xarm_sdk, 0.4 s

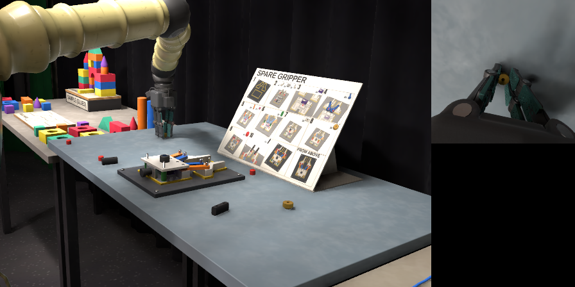R 825 252 23, 0 0 -100, 99 -14 0, 19. Base. Camera -122 -1125 408, 63 73 -25, 76 -65 2
arm.set_servo_cartesian([825.2, 251.8, 23.2, -180.0, 0.0, 82.1])
arm.set_gripper_position(147)
base.move(0.0, 0.0, 0.0)

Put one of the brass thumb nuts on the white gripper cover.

arm.set_servo_cartesian([818.7, 243.1, 94.4, -180.1, -0.1, 85.5])
arm.set_gripper_position(0)
